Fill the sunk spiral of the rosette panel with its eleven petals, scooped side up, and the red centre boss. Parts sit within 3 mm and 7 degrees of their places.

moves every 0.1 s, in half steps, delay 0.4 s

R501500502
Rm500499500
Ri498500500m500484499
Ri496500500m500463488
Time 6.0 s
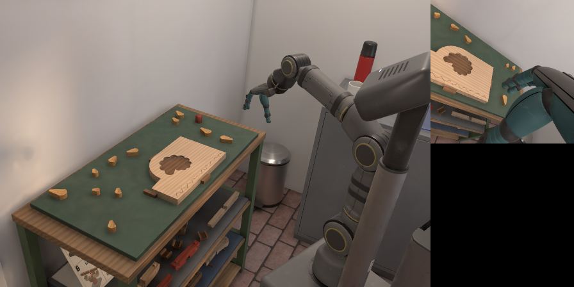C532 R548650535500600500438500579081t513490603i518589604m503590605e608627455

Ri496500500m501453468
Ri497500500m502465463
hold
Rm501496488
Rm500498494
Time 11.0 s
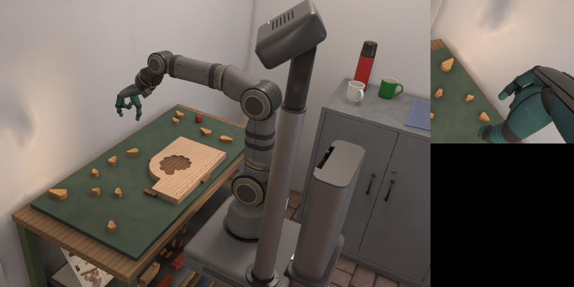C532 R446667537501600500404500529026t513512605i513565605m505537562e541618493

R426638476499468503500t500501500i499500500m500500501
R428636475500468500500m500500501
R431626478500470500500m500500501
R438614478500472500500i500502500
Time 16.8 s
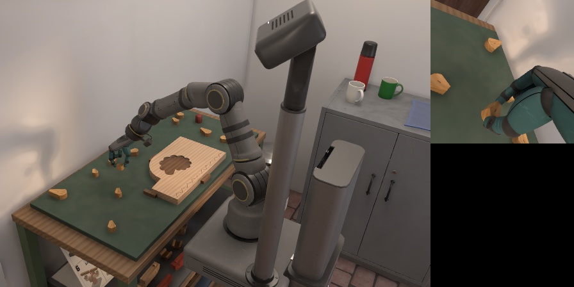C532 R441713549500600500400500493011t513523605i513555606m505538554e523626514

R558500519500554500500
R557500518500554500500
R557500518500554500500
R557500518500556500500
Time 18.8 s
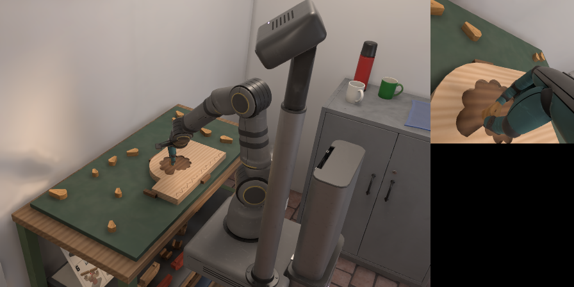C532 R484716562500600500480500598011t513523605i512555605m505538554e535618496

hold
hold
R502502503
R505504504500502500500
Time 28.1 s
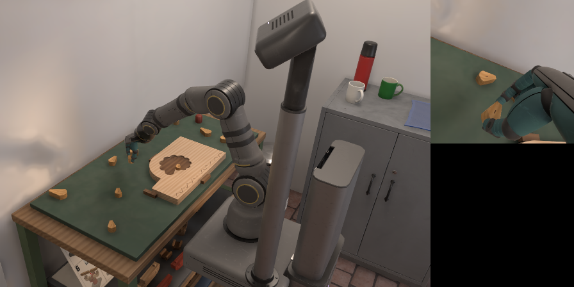C532 R451713560488599493447500585015t513520604i512556606m506538553e524622503

R623510520501490497500
R616512520501490497500
R601510517500490500500
R575508514
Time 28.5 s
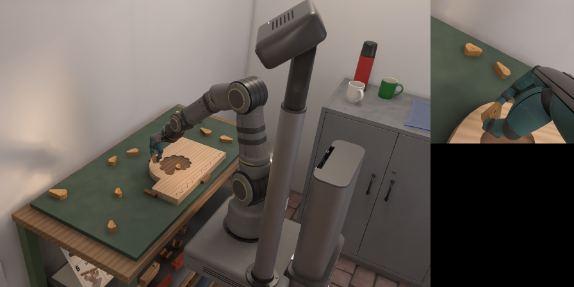C532 R472713563488599491441500581015t513520604i512556606m506538553e537619502

R550504510
hold
hold
hold
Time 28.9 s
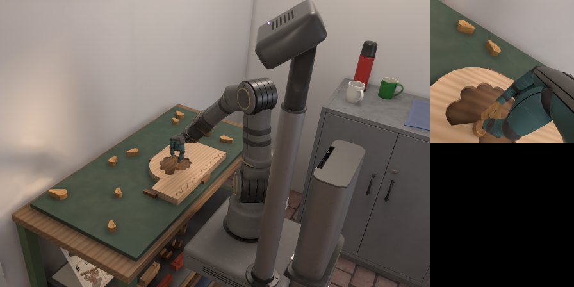C532 R488715565489599491438500578015t513520604i512556606m506538553e541618499

hold
hold
hold
hold
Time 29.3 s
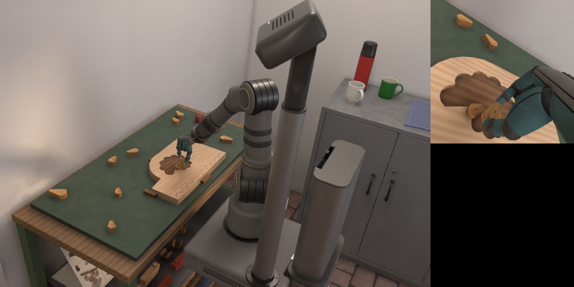C532 R492715566489599491437500578015t513520604i512556606m506538553e541618498

hold
R498502501
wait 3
R500504500500502500500
R500510500500504500500
R500514500
R500516500
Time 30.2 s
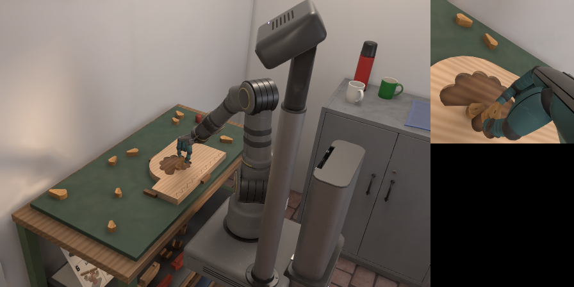C532 R491715566489599491437500578015t513520604i512556606m506538553e541618499

R498518501
R498518501
R498518501
R498518501
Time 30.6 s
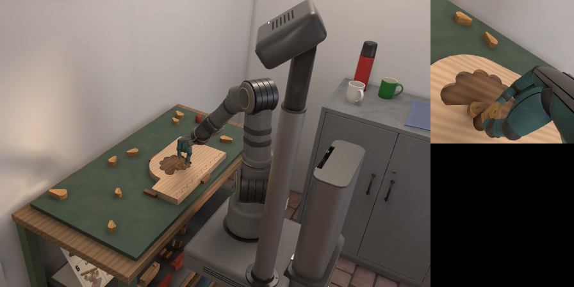C532 R492717566489599491438500579015t513520604i512556606m506538553e541618500

R500516500
R501514497
R501512495
R501508495
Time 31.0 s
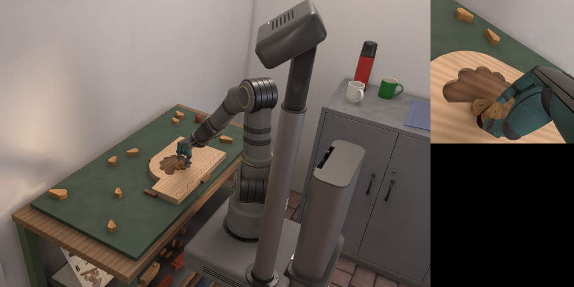C532 R491720566489599491438500579015t513520604i512556606m506538553e541619502

R501504495
R501502497
hold
hold
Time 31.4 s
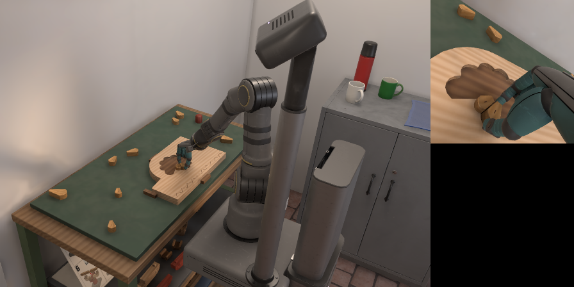C532 R492722565489599491438500579015t513520604i512556606m506538553e541619504

hold
Rt500505499i501494498
Rt500502500i500498500
Rt500499500i500501500
Rt500499500i500501500
Rt500498500i500502500
R498496501t500497500i500502500
R498486501t500494500i500507500m500500501
R498474501t500495500m500499504
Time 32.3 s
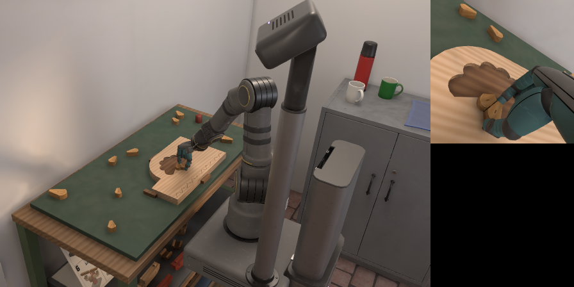C532 R492722564489599491438500579016t513519605i512557606m506538553e541619503

R489464497500498500500t500498500m500500505
R476460491502494499500t500501500i500501500m500500505
R448462479501490497500t500496500i500505500m500500505
R419466469502484496500t500490500i500510500m500499504
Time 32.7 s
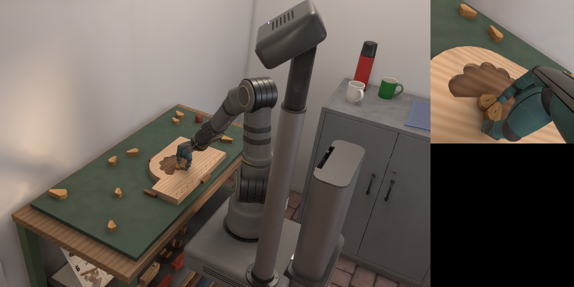C532 R492721564489599491438500579023t513515605i512562606m506538554e541619502

R392474459502478496500t500485500i500515500
R373482449503474498500t500487500i500513499
R361490445503472498500
R354494442503470498500
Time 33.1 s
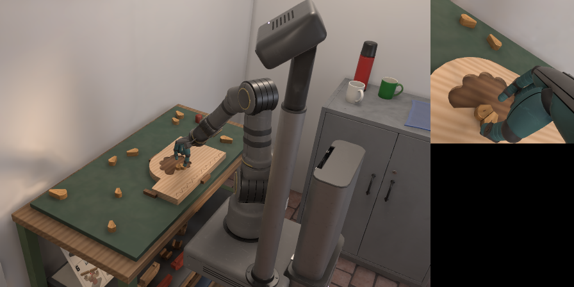C532 R487716562490599491436500577027t513512605i512567606m506537561e541618497

R352496441505470497500
R352498441505470497500
R352500441505470497500
R353500440505470497500
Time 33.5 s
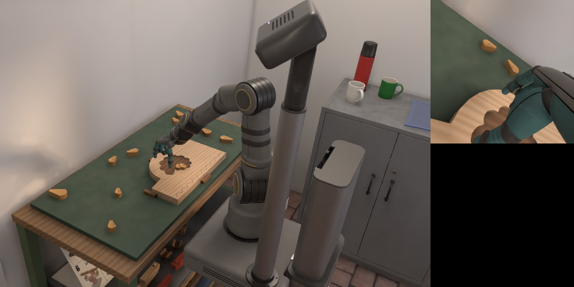C532 R466713554493599492425500566049t512497605i512582605m506537562e537619502

R353502440506470499500
R353500440506470499500
R355502439506470499500
R355502439506470499500
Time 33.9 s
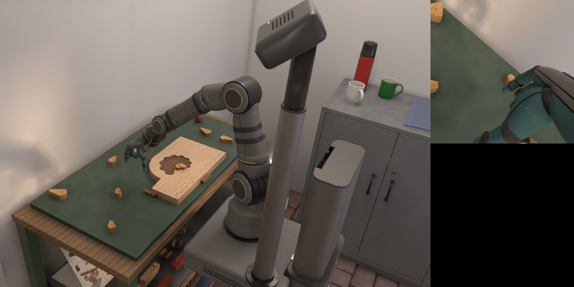C532 R446713546496600493416501554050t513497605i512582605m506537562e527622507

R355506439506470499500
R358508440504470500500
R368510445504472500500
R383512450505476501500
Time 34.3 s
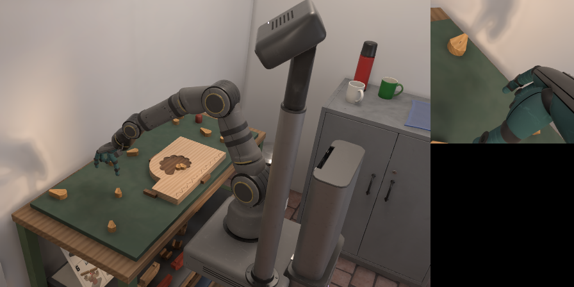C532 R424713537499600496408501540050t513497605i512582605m506537562e513629509

R409510463504482502500
R434506474503486501500
R462502487501492502500
hold
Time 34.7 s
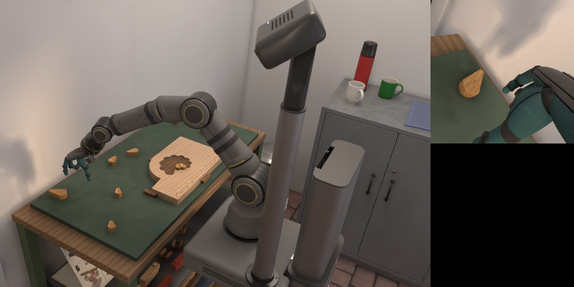C532 R402714528501600498403501526050t513497605i512582605m506537562e499641510

R495500499
hold
hold
hold
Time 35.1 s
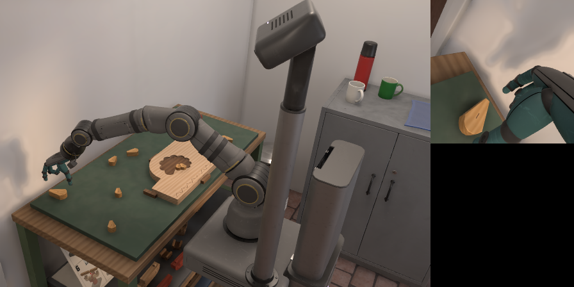C532 R392715524500600500402500518050t513497605i512582605m506537562e493648509

hold
hold
R501498502
R503496501
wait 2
R501498502
hold
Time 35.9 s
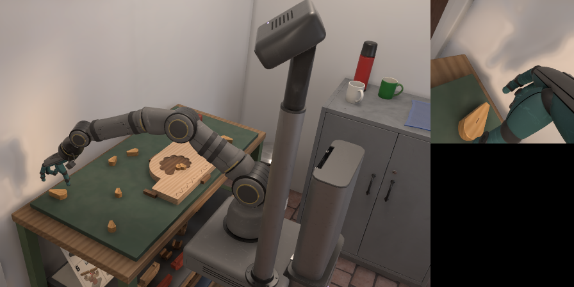C532 R391715524500600500402500518050t513497605i512582605m506537562e493649509

hold
R501512502
R501524502
R502536503
R500540504
R499542503
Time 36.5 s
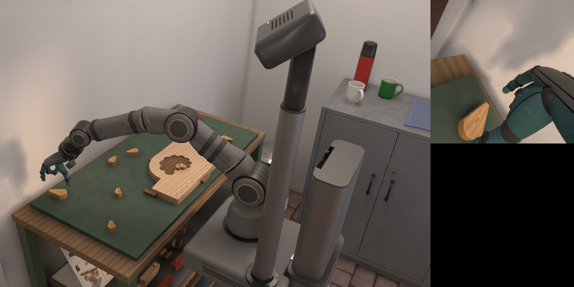C532 R391715524500600500402500518050t513497605i512582605m506537562e493648509

R499540503t500502500i500496500
R501534502t500504500i500494500
R501526502t500504500i500494500
Rt500504500i500494500
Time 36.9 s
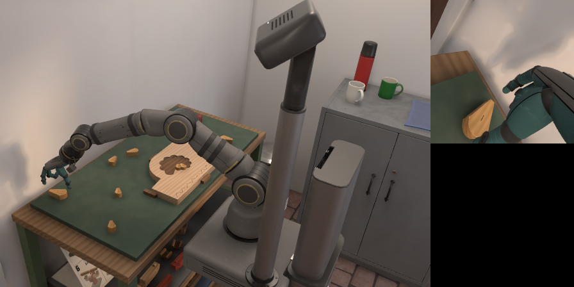C532 R391721524500600500402500518050t513497605i512582605m506537562e492651510

Rt500504500i500494500
Rt500504500i500494500
Ri500499500
Ri501496500
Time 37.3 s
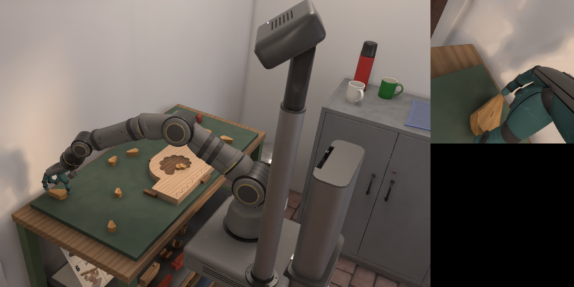C532 R391726524500600500402500518043t513501605i512576605m506537562e491652510

R501500502t500506500i501491500m500500498
Rt500510500i501487500m500500497
Rt501510500
Rt501512500i501488499m500500497
hold
